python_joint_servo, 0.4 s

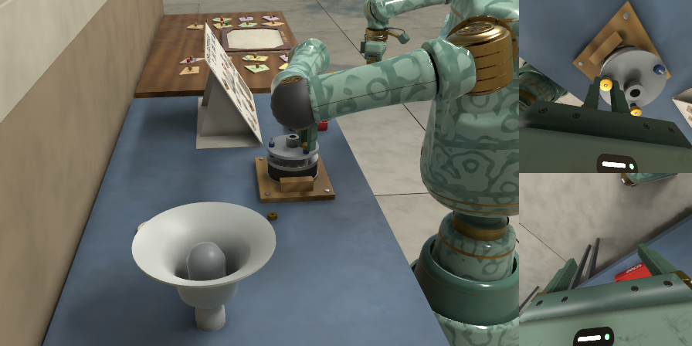R joints 39 91 -44 121 112 -93 59, 353 -434 136, 0 0 -100, 0 100 0, 110. L joints 83 26 -88 109 111 -109 -2, 416 64 122, -1 -1 -100, 86 -51 0, 19. Torso joints 311. Base. Camera 86 1216 688, 32 -82 -47, -93 -36 -1
right.servo_j([0.678, 1.584, -0.772, 2.109, 1.950, -1.630, 1.024])
right.gripper.move(0.110)
left.servo_j([1.457, 0.447, -1.536, 1.905, 1.945, -1.899, -0.040])
left.gripper.move(0.019)
torso.move(0.311)
base.move(0.000, 0.000, 0.000)

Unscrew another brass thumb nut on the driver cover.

right.servo_j([0.679, 1.582, -0.771, 2.112, 1.950, -1.635, 1.030])
left.servo_j([1.571, 0.454, -1.667, 1.904, 1.944, -1.753, 0.896])
left.gripper.move(0.000)
base.move(0.000, 0.000, 0.001)
